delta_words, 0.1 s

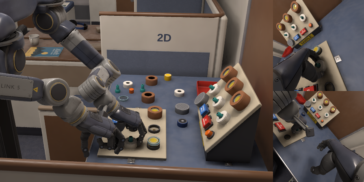R -96 568 746, 0 100 0, 96 0 27, 68, tips 15 5 124, 24 88 126, 6 88 126, -10 40 66, -22 39 59. L -19 669 930, 2 100 4, -99 3 -10, 35, tips 14 -21 124, 22 -72 125, 4 -71 124, -10 -43 56, -22 -42 51. Base. Camera 699, 0 46 89, 100 0 0

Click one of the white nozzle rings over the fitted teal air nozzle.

R right 2 tipaway 0 open 1t500500500i500500500m500501500r500500500l500500500 L down 4 tipaway 1 tipleft 1 close 15t506453479i498526492m501522492r500500500l501501500 B500500500
